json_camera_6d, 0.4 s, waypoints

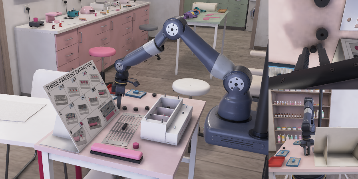R -83 83 1764, -11 93 35, 3 36 -93, 23. Base. Camera 718, 2 -94 -35
{"arm": {"position": [-0.083, 0.083, 1.764], "rotation": [0.993, 0.097, 0.067, 0.028, 0.356, -0.934], "gripper": 0.023}, "base": [0.000, 0.000, 0.000]}

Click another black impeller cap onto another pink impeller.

{"arm": {"position": [-0.083, 0.078, 1.762], "rotation": [0.993, 0.097, 0.067, 0.028, 0.356, -0.934], "gripper": 0.008}, "base": [0.000, 0.000, 0.000]}
